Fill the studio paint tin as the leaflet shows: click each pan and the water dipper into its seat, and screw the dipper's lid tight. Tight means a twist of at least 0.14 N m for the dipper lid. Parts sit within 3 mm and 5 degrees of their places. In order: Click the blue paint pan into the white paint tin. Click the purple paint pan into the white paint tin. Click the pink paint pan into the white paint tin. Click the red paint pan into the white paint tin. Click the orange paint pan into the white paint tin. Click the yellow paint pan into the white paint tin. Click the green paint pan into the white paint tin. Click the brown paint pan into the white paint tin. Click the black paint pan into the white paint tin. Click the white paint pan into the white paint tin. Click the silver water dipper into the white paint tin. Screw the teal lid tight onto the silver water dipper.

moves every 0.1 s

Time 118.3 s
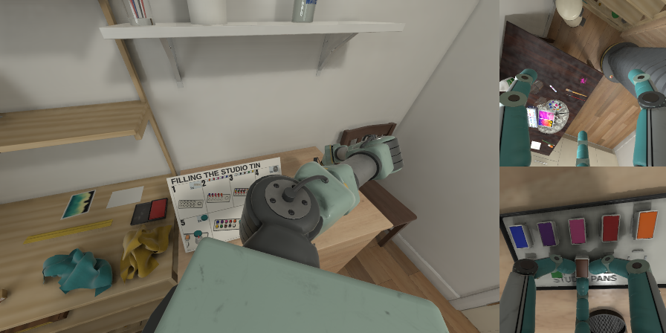C542 R584671399492599507590510458018t500480631i516509631m488507630e583570339 L382556164500600500528500596142t500582647i571459647m429459647e444487134 E426542

Rt500506498i493494496m503498498
Ri493493496m504498498
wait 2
R501500500t500505499i495494497m502498499
R501495500t500504499i496495498m500499500
R501491501t500503499i497496498m499500500e502495498
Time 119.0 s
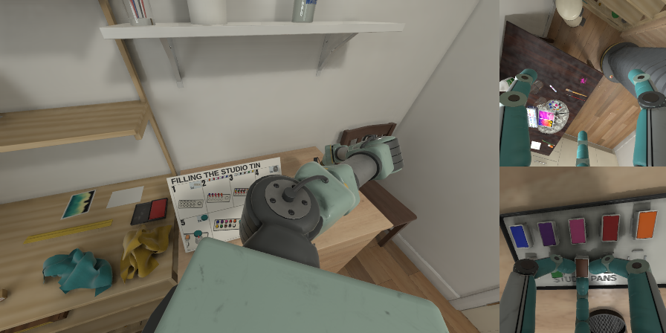C542 R584670399492599506590510458018t500480632i516509632m488506630e583570339 L382556164500600500528500596142t500582647i571459647m429459647e444487133 E426542

R500488501t500502499i498497499e503493497
R500487500i499498499m498501500e503492497
R500487498m499501501
Rt500501499
hold
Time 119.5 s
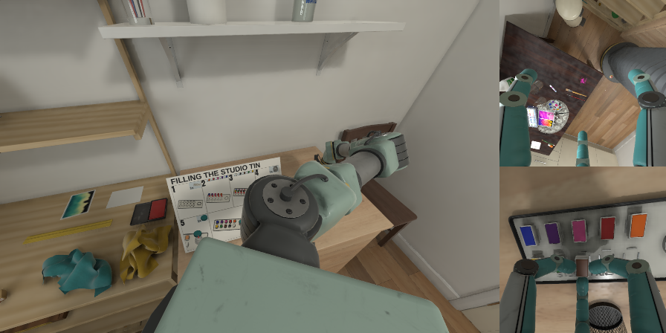C542 R583666399492599506590510458019t500480632i516509632m486508631e584567338 L382556164500600500527500596142t500582647i571459647m429459647e443487133 E426542

R501498499i499498499m499501500
Rt500501500
hold
hold
Rt500502499i498498499m501499500
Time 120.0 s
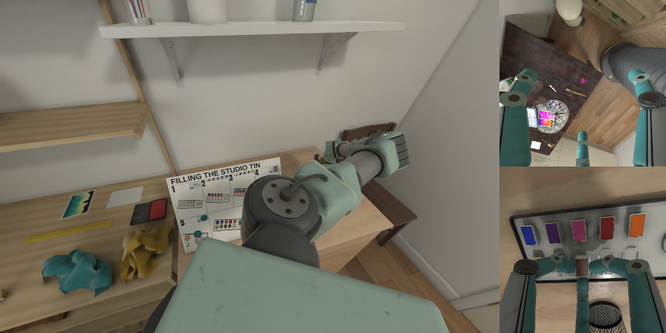C542 R583666398492599506590510458020t500480632i516509632m485508631e584567338 L382556164500600500528500596142t500582647i571459647m429459647e443487133 E426542

R500500499m502499499
R500501499t500503498i497497498m503499499
R501502499
R501501499t500503499
hold
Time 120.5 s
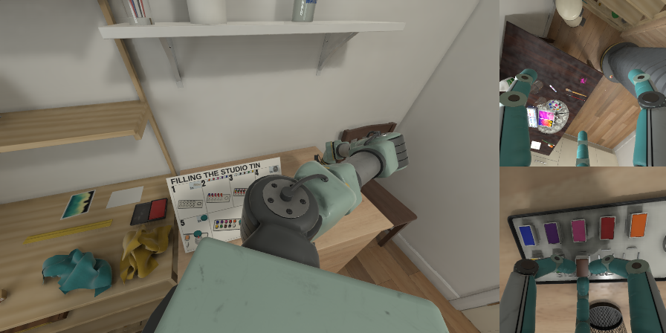C542 R584667398492599506590510458018t500481632i516509632m488507630e583567338 L382556164500600500527500596142t500582647i571459647m429459647e443487133 E426542

Rt500504499i496496498m501499500
Rt500505498i495495497m502498499
Ri494495496m503498498
hold
R500501499500498501500
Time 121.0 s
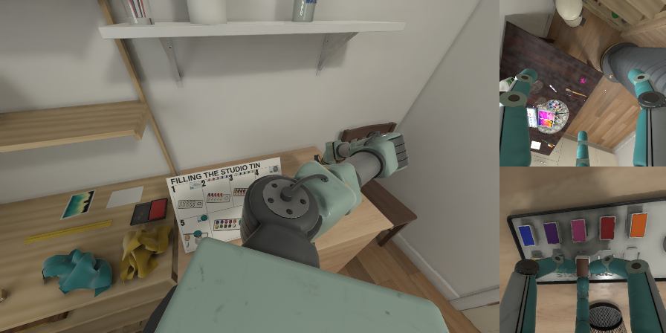C542 R584667398492599506590510458018t500481633i515510633m488507630e583567338 L382556164500600500527500596142t500582647i571459647m429459647e443487133 E426542

R499504498500495501500i495494496
R499506498500494501500
R499505498501495500500
R501503499
R501503499
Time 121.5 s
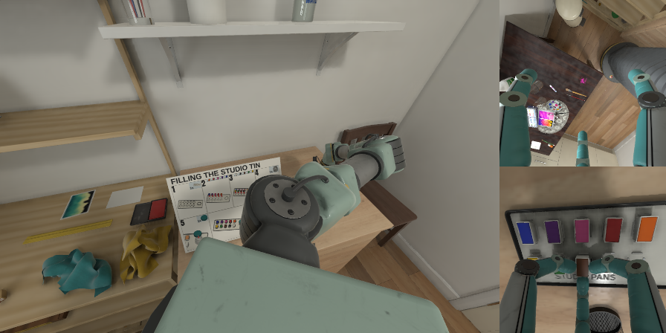C542 R583669398491599506593511464018t500481633i516509633m488507630e583569338 L382556164500600500527500596142t500582647i571459647m429459647e443487133 E426542

R501503498
R501503497
R500503497
hold
R500503498t500506497i493493496m503498498
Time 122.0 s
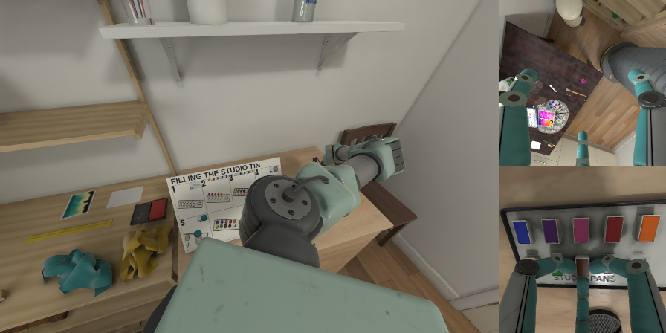C542 R583670398491599507593511464018t500481633i516509632m489507630e583570338 L382556164500600500527500596142t500582647i571459647m429459647e444487133 E426542

R500502498499500500500t500507496i492493495m504497497
hold
hold
hold
R500499498t500503498i496496497m502498498
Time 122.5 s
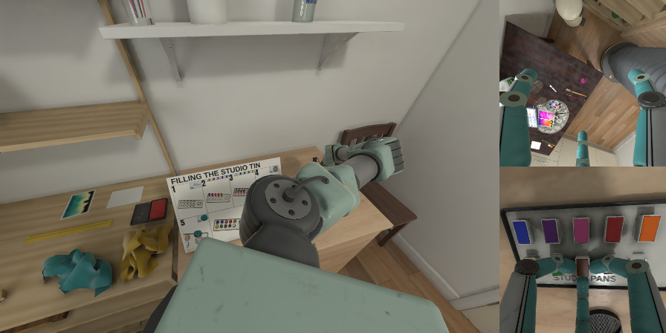C542 R583670398491599506593511464018t500481632i516509632m489507630e583571338 L382556164500600500528500596142t500582647i571459647m429459647e444487133 E426542

R500496499t500500501i499500500m501500500
R500495499t500498500i501501500m499501500
R500494500m498501500
hold
Rm497501501
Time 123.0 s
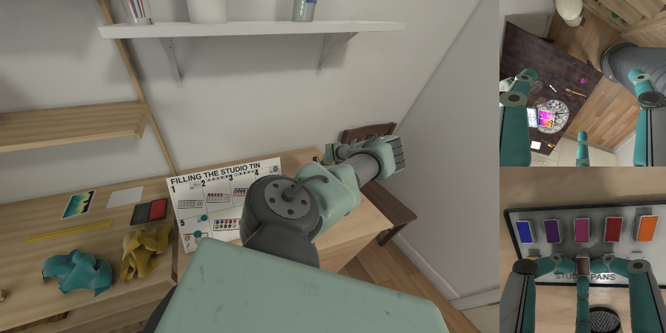C542 R583669398491599506593510464021t500479633i517510632m487508630e583569338 L382556164500600500527500596142t500582647i571459647m429459647e443487133 E426542

Rt500501500m497502502
Rm497502502
hold
Rm498501501
Rt500505500i496497500m503498501
hold
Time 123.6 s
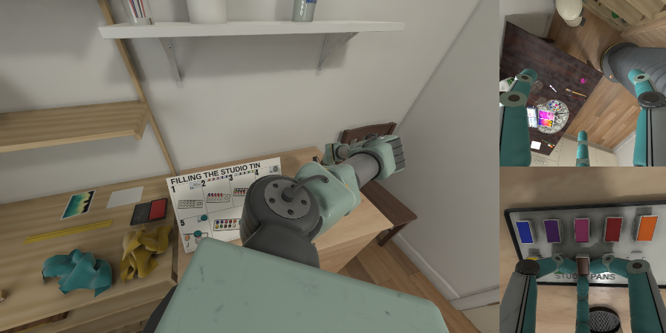C542 R583669398491599506593510464020t500482633i516510633m485509633e583569338 L382556164500600500527500596142t500582647i571459647m429459647e443487133 E426542

Rt500502500i499499500m504498500
Rt500499499i501499499m504497500
Rm504497500
R501501499m504497500
R501503499t500503499i496498498m502499498
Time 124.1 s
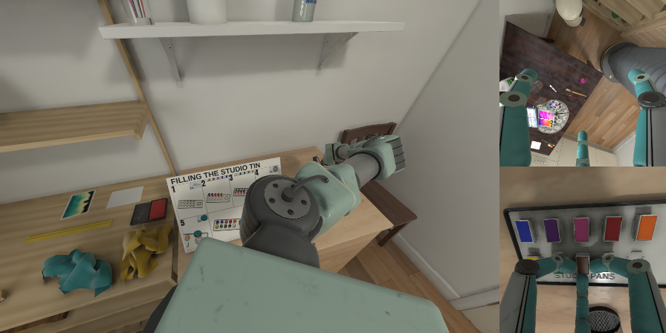C542 R583669398491599505593510464017t500481633i517509632m489505633e583569338 L382556164500600500528500596142t500582647i571459647m429459647e443487133 E426542

R500507499t500505498i494497497m503499497
R500508500m503499497
R500507500i494495497m504499498
Rt500505497i494494496
Rt500506497i493493496m504498499
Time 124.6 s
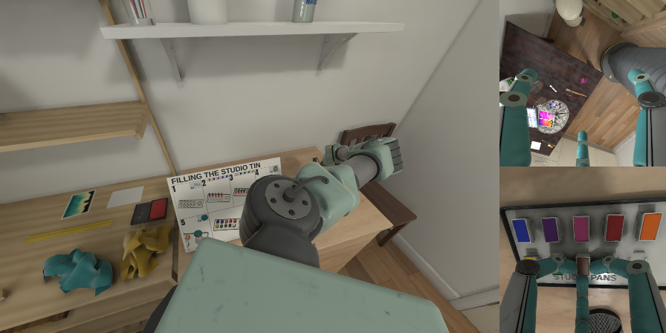C542 R584670398491599506593511464016t500482632i515511632m490505630e583571339 L382556164500600500527500596142t500582647i571459647m429459647e444487134 E426542

hold
Rt500507497i492492495m506498498
hold
R500506501t500508496i491492494
R500507501
hold
hold
Rt500507496i491493494m507497496
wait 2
R500501501t500506497i493494496m505498498
R500495501t500505498i494495497m503498499
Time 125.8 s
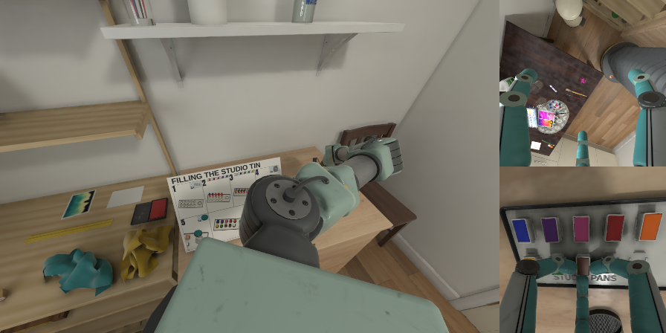C542 R584670398491599506593511464016t500482632i515511632m490505630e583571339 L382556164500600500528500596142t500582647i571459647m429459647e444487134 E426542

R500490501t500504499i496496498m502499500
R500487501
R500485500t500503498i497496498m501500499
R501485499i498496498
Ri498498499m500501500
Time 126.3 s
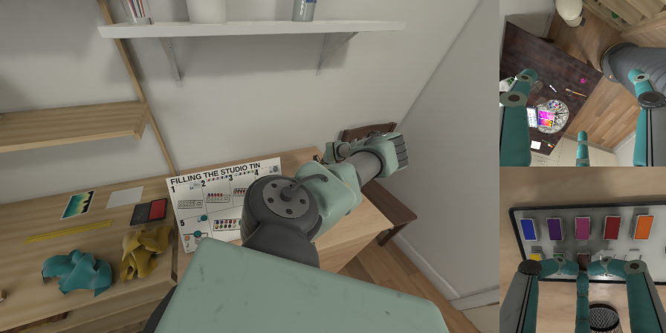C542 R583666398491599506593510464011t500485631i513508631m491505630e583567337 L381556164500600500528500596142t500582647i571459647m429459647e443487133 E426542

Rm499500501
R500498499t500499501i501501501m498501502
Rt500500501i500500501m499500501
hold
Rt500501500i499499500
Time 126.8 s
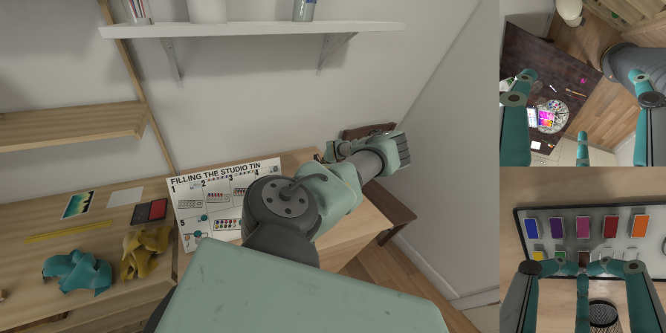C542 R583665398491599506593510464011t500485632i513507632m490506632e584566337 L382556164500600500528500596142t500582647i571459647m429459647e443487133 E426542

R499496499t500491501i508504501m490506501
R497491500i509505501m489506501
R490486504500497500500
R480482510501494499500
R466484517501489499500
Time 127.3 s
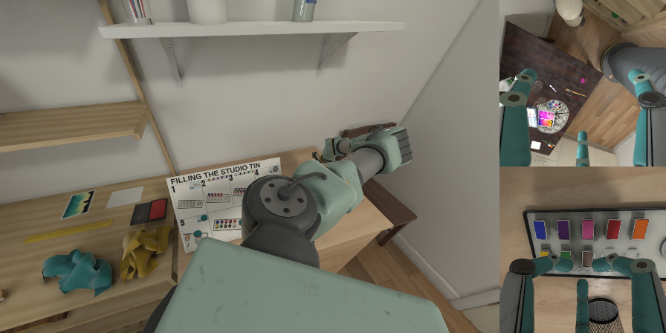C542 R581662399491599505594510466031t500476633i521512633m479511633e583563339 L382556164500600500528500596142t500582647i571459647m429459647e443487133 E426542

R454489522501484498500
R444494527501480498500e475496529
R441497528501478497500e470501534
R439498529501477497500e466503535
R439498529501477497500e463503534
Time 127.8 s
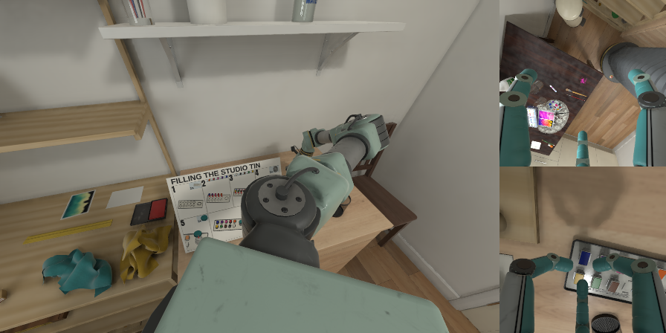C542 R559660410493600505599507492032t500476633i521512633m479512633e574561350 L382556164500600500528500596142t500582647i571459647m429459647e444487133 E426542

R439498529501477498500
R439498529501477498500
R439498529500477498500
R439498529500476497500
R439498530500477497500
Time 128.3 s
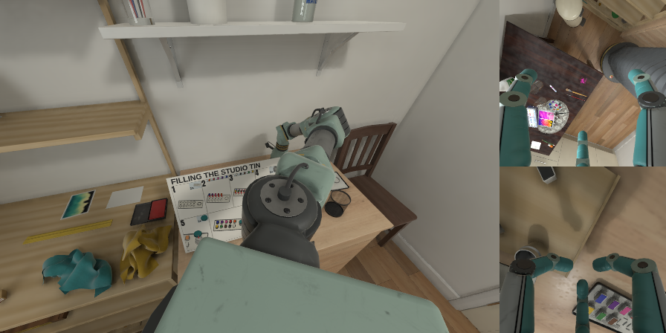C542 R534660422495600503597504525032t500476633i521512633m479512633e555562364 L382556164500600500527500596142t500582647i571459647m429459647e444487133 E426542

R439498530501477498500e430497531
R441498529501478498500
R444501527501479498500
R452505523500483498500e426517513
R463509517500488499500e440525506
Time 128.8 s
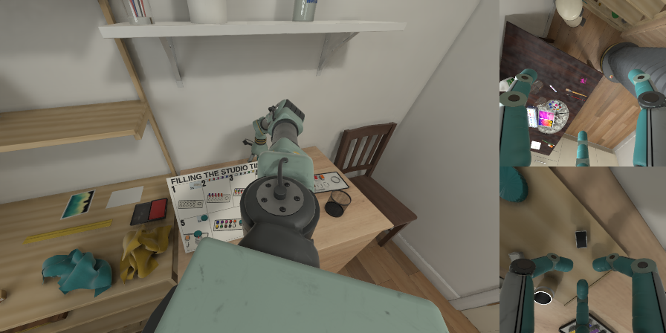C542 R511660435498600502585501553032t500476633i521512633m479512633e525563375 L382556164500600500528500596142t500582647i571459647m429459647e444487132 E426542

R477511509500493500500e463527501
R489509503
R497505500
hold
R500499499
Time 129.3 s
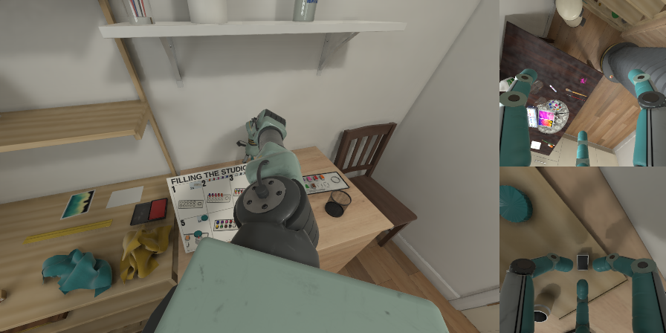C542 R505664437498600502581501558032t500476633i521512633m479512633e516570375 L382556164500600500527500596142t500582647i571459647m429459647e445487132 E426542

hold
hold
hold
R501503499
R502507499
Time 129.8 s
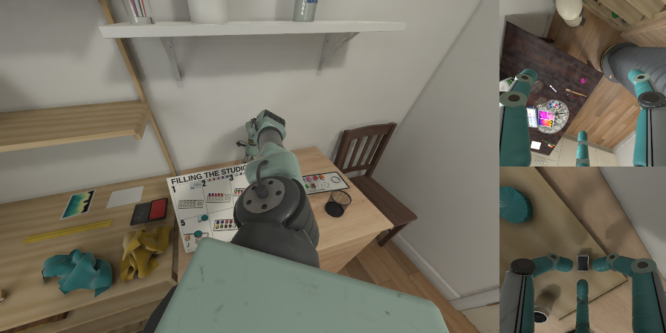C542 R505664437498600502581501558032t500476633i521512633m479512633e515571375 L382556164500600500528500596142t500582647i571459647m429459647e445487132 E426542

R502511498501500499500
R502512498
hold
R500504498500501500500
hold
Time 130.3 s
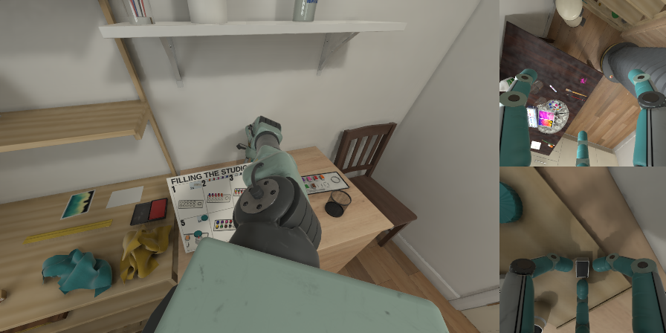C542 R506668437499600503581499558032t500476633i521512633m479512633e513575375 L382556164500600500528500596142t500582647i571459647m429459647e445487132 E426542

hold
R501498499
hold
hold
hold
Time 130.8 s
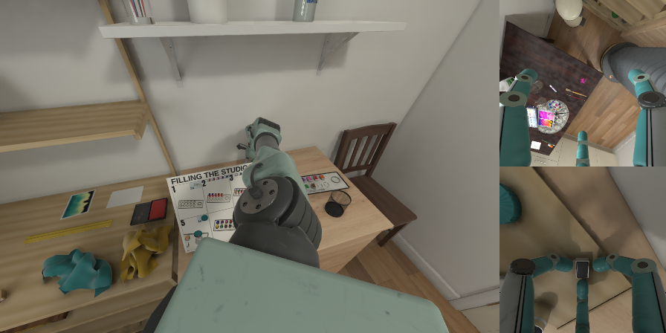C542 R505669437499600502582500557032t500476633i521512633m479512633e512576374 L382556164500600500527500596142t500582647i571459647m429459647e445487132 E426542

Rt500507500i495497500m505498500
hold
Ri495497500m505498500
Rt500504500i495497500m505497500
Rt500499499i499500499m501499499
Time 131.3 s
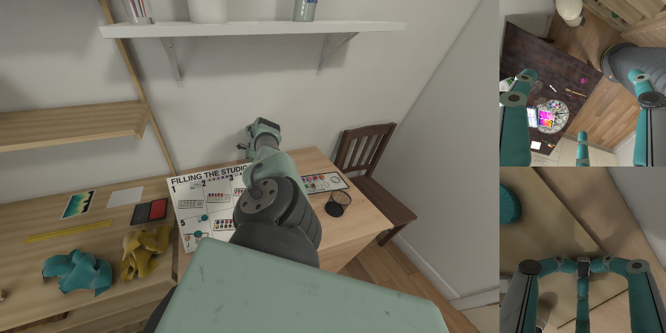C542 R505669438499600502582500557021t500482634i517510634m484509634e512576374 L382556164500600500527500596142t500582647i571459647m429459647e445487132 E426542

Rt500501497i496498496m503498497
Rt500504496i493495494m506496495
Rt500507496i491494494m508496495
Ri492494495m507496496
R501497498
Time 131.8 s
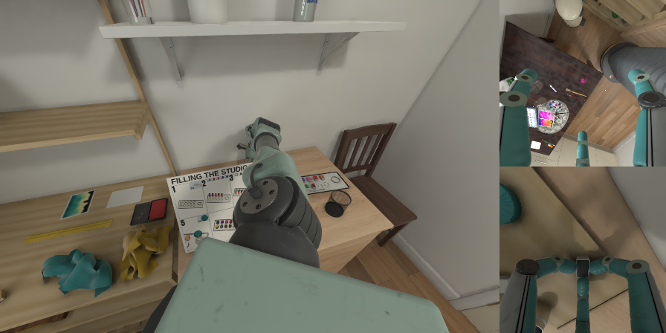C542 R506669438499600502582500557019t500482632i515510632m486509631e512576374 L382556164500600500528500596142t500582647i571459647m429459647e445487132 E426542

R500495498
R501492498i492493494m505496497
R500486499
R501480498
R501479498
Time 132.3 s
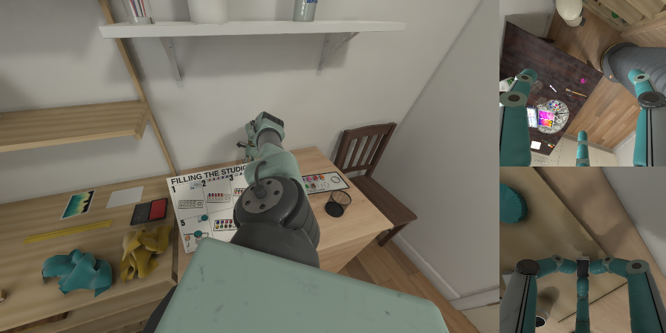C542 R505665437499600502582500557019t500482633i515510632m486508631e515572375 L382556164500600500528500596142t500582647i571459647m429459647e445487132 E426542

hold
R501492498i493492494
hold
hold
hold
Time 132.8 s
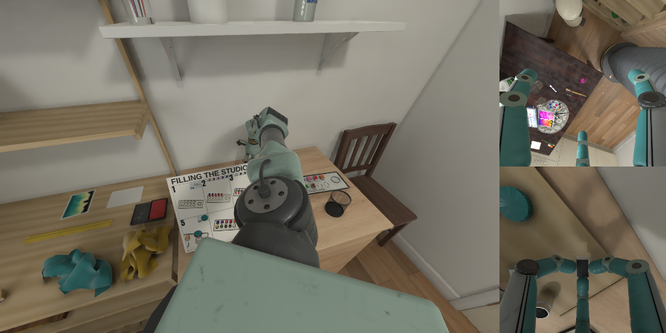C542 R506662437499600502582500557019t500481633i516509632m486508631e517568375 L382556164500600500527500596142t500582647i571459647m429459647e445487132 E426542

hold
hold
Rt500507495i493491494m504497498
R500497498
hold
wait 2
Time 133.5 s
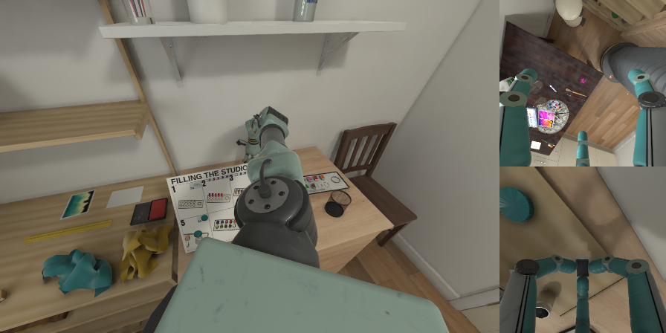C542 R505662437499600502582500557019t500481633i516509632m487508631e517568376 L382556164500600500528500596142t500582647i571459647m429459647e445487132 E426542

R506495497
R513492493500502501500t500508494i493491494m503497498
R529490488500507501500
R542490481500512502500
R556492476501517502500t500508495m502497499
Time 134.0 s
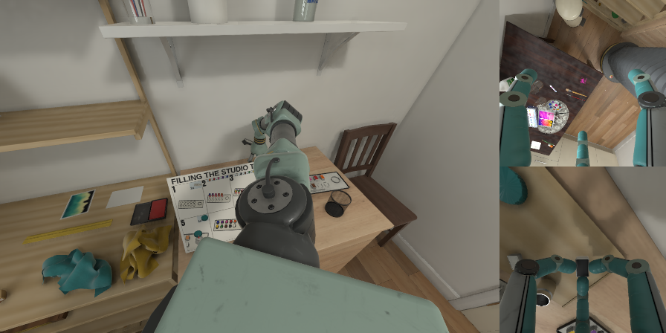C542 R515660434498600502586500551019t500481633i516509632m486508631e527563375 L382556164500600500528500596142t500582647i571459647m429459647e445487132 E426542

R563495473501520502500e556477486 Le497500502
R567497471500522502500
R568498471500522502500
R567497471500522503500
R568498471500522503500
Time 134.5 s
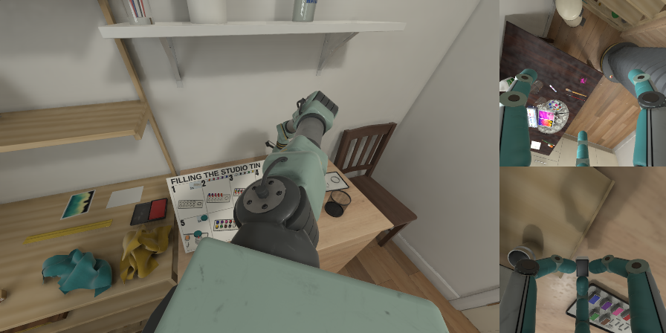C542 R541659422496600504597503522019t500481633i516509632m486507632e548554368 L382556164500600500528500596142t500582647i571459647m429459647e444487133 E426542

R569498471499522503500
R569498471499523503500e543498475
R569498471499523503500
R568499471499523503500
R568499471499522502500
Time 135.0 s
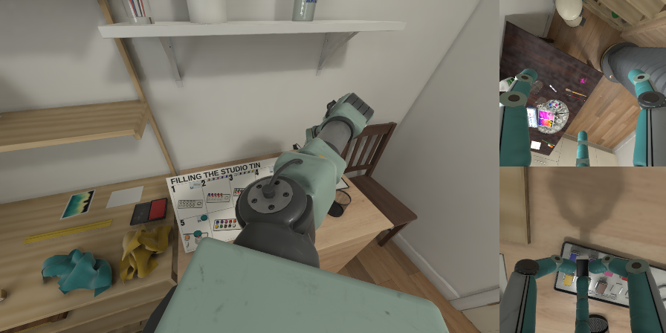C542 R569659411493600505599507490019t500481633i516509632m486507632e565552358 L382556164500600500527500596142t500582647i571459647m429459647e444487133 E426542

R567500472499521502500
R561504474500519502500
R553510478500516502500t500508494m501498499e527525473
R538517483500511501500e521532479
R525520488500507501500e515534482
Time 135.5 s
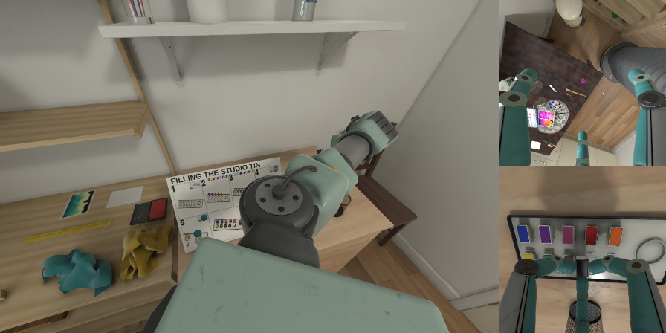C542 R590663402492599506594510467019t500481633i516509632m486507632e576559347 L381556164500600500528500596142t500582647i571459647m429459647e443487133 E426542

R513517493500503500500e507526490
R506510497e503516494
R502504499e501508497
hold
hold
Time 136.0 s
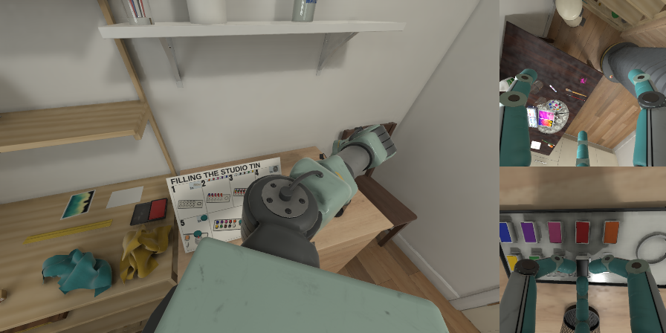C542 R593667401492599506593510466019t500481633i516509632m486507632e578567344 L382556164500600500527500596142t500582647i571459647m429459647e444487133 E426542

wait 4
R500499499
hold
R500500499
Rm500498500
hold
hold
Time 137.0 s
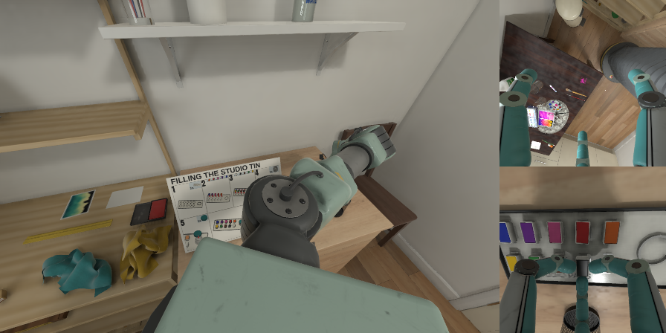C542 R593667401492599506593510466019t500481632i516509632m486507632e578567344 L382556164500600500527500596142t500582647i571459647m429459647e443487133 E426542

R500499499
R500501499500501500500t500506496i494493495m504500497
R500502499t500505497i495494496m503501498e502508497
R501504499t500506497
R501504498m502500499
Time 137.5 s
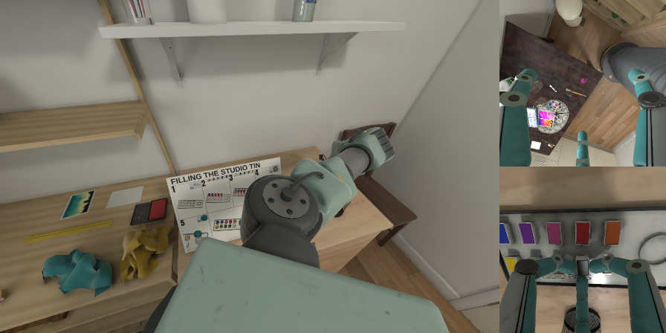C542 R592668401492599506593510465019t500481632i517509633m486507631e579569344 L382556164500600500528500596142t500582647i571459647m429459647e444487133 E426542

R501504497
R501506497e501509496
R501509497t500507496i493493495m503498498e501514496
R500509499t500508495m504497498
Rt500507495i492493494
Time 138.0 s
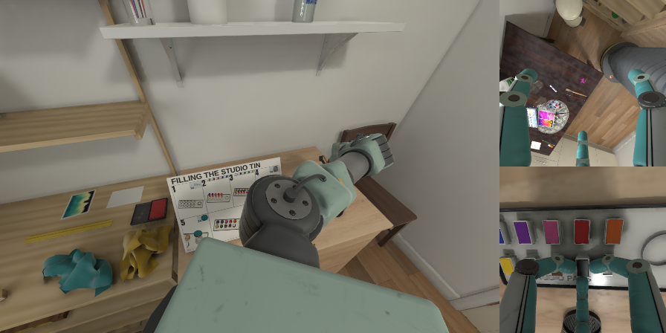C542 R593670401492599507593510465019t500481632i517509632m487507630e579572343 L382556164500600500527500596142t500582647i571459647m429459647e444487134 E426542

hold
Rm503497499
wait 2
R500500500t500506497i494494497m500498500
R500496500t500505498i495495498m499499501
R500492501t500504499i496496499e503495497
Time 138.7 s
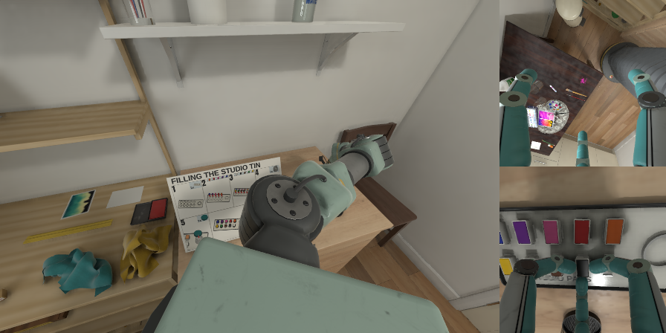C542 R593670401492599506593510465019t500481632i517509632m486506630e579572342 L382556164500600500528500596142t500582647i571459647m429459647e444487133 E426542

R500488501t500503499i497497499m498500501e504493496
R500486500e505493496
R500485499i498498499m499501501
Rt500501500i497500499m502501500
hold
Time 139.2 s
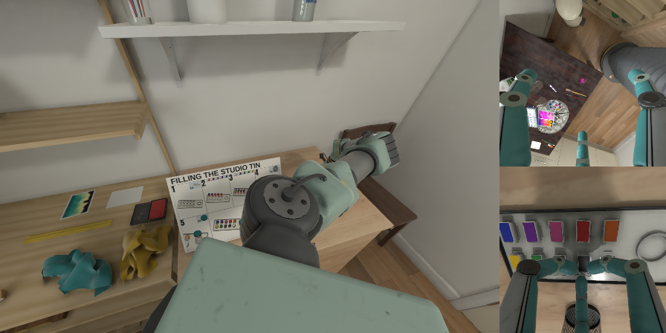C542 R592666401492599506593510465016t500484631i514507631m485507632e581568341 L382556164500600500527500596142t500582647i571459647m429459647e444487133 E426542

R501498499i499500500m501501500
Rm501500500
Rt500500501i501500501m500501501
hold
R499495499t500492501i508505501m493504501
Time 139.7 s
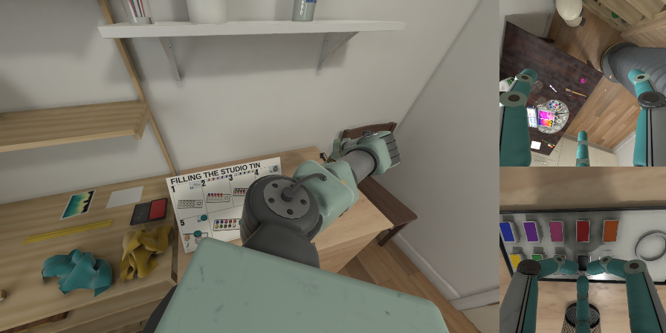C542 R592665401492599506593510465016t500484632i513508632m486508632e581568341 L382556164500600500527500596142t500582647i571459647m429459647e443487133 E426542

R498489499
R490482499500498500500m494503500
R479477500500495500500
R462478501500490499500
R447484502500485498500
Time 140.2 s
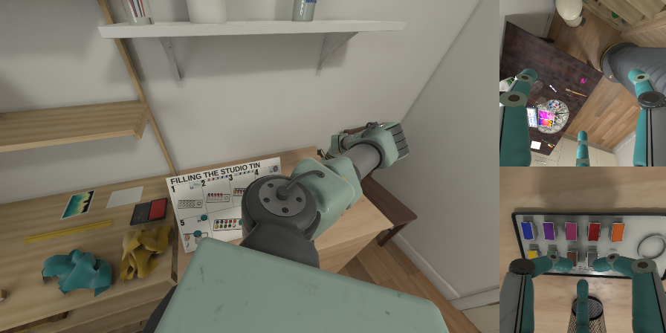C542 R587659401492600506595509469032t500476633i521512633m479512632e582561341 L381556164500600500528500596142t500582647i571459647m429459647e443487133 E426542

R435491502500481498500
R428496502500479498500
R426498502500478498500e478485524
R426499502500478497500e474488526
R426499502500478497500
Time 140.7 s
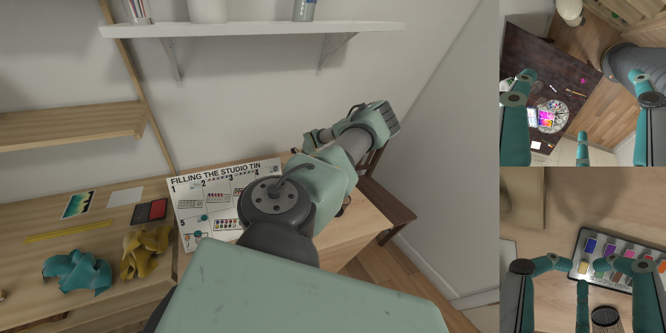C542 R559658403495600504600506497033t500476633i521512633m479512632e575552349 L382556164500600500528500596142t500582647i571459647m429459647e444487133 E426542

R426499502500477498500
R426499502499477498500
R426498502499477498500
R427499502499478498500e461504527
R426499502499478498500e460509525
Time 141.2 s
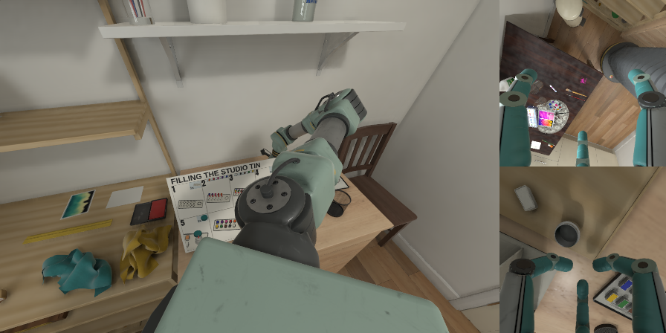C542 R528658404497600502596502529033t500476633i521512633m479512632e560550362 L382556164500600500527500596142t500582647i571459647m429459647e444487133 E426542

R429501502499479498500
R432504502499480498500
R444508501499484499500
R459513501500489499500
R475514500500494500500
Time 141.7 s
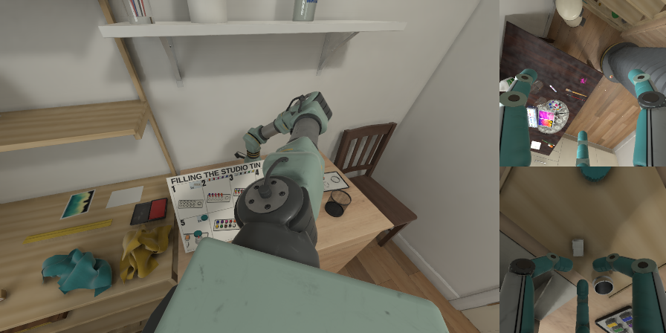C542 R503660406500600500585500553033t500476633i521512633m479512632e544555370 L382556164500600500527500596142t500582647i571459647m429459647e445487133 E426542

R488511500
hold
R500501499
hold
hold
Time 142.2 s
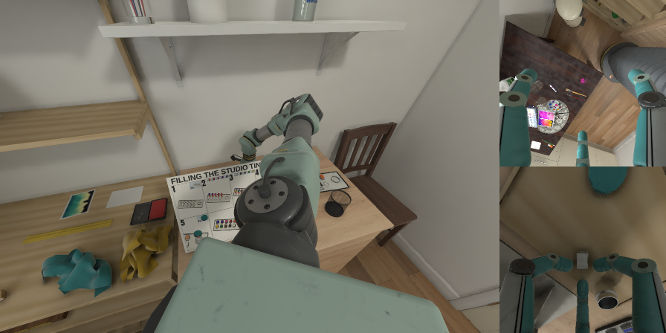C542 R499663406500600500584501555033t500476633i521512633m479512632e539557372 L382556164500600500527500596142t500582647i571459647m429459647e444487133 E426542

hold
R499503499
R498508500
R498512500501501500500
R499512500
R500509499
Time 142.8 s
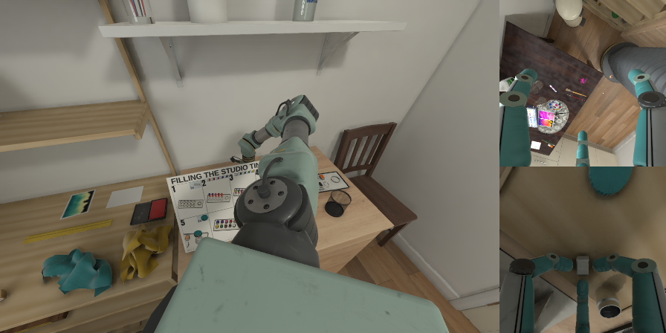C542 R499667406500600500584500554033t500476633i521512633m479512632e537559373 L382556164500600500527500596142t500582647i571459647m429459647e444487133 E426542

hold
hold
hold
hold
Rt500506500i496497500m504498500
hold
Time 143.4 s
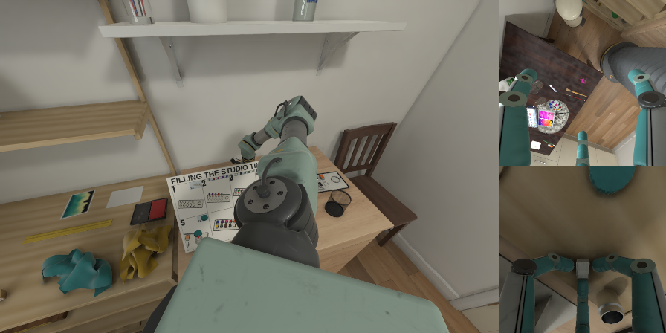C542 R499668406500600500584500554028t500479633i519511633m481511632e536559373 L382556164500600500527500596142t500582647i571459647m429459647e444487133 E426542

Rt500506500i496497500m504498500
Rt500504500i496498500m504498500
Rt500503500i495498500m504498500
Rt500500499i498499499m501499499
Rt500502497i495497496m504497497
Rt500505495i492495493m507496494
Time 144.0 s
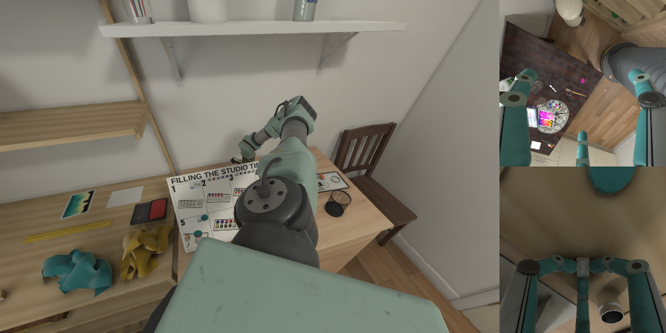C542 R499668406500600500584500554021t500482633i516510633m484509633e536559373 L382556164500600500527500596142t500582647i571459647m429459647e444487133 E426542

Rt500507496i492494494m508496495
hold
R501495498m506497497
R501492499
R501486499m506496497
